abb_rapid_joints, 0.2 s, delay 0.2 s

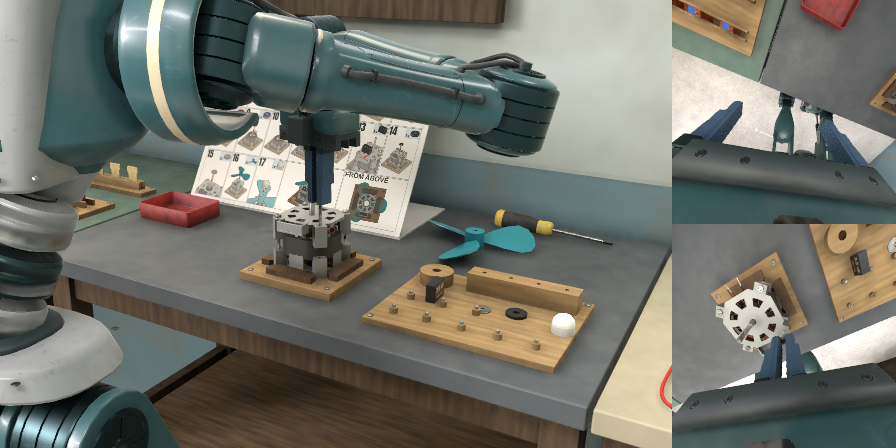R joints 66 59 -66 132 -98 101 -87, 337 -218 138, 0 -1 -100, -40 -91 1, 7. L joints 106 58 -86 132 -72 97 -105, 320 200 245, 0 0 -100, 0 -100 0, 110. Torso joints 384. Base. Camera -601 -594 435, 89 33 -32, 35 -93 1
T_ROB_R: MoveAbsJ [65.9,58.9,-65.9,131.6,-97.5,101.0,-86.8], vmax, fine, tool0;
T_ROB_R: g_MoveTo 7.3;
T_ROB_L: MoveAbsJ [105.8,58.1,-86.3,131.6,-72.3,97.1,-105.2], vmax, fine, tool0;
T_ROB_L: g_MoveTo 110.0;
Set_torso [384.0];
Set_base [0.0,0.0,0.0];

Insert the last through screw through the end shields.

T_ROB_R: MoveAbsJ [64.7,58.9,-66.7,131.6,-99.3,99.9,-87.0], vmax, fine, tool0;
T_ROB_R: g_MoveTo 0.2;
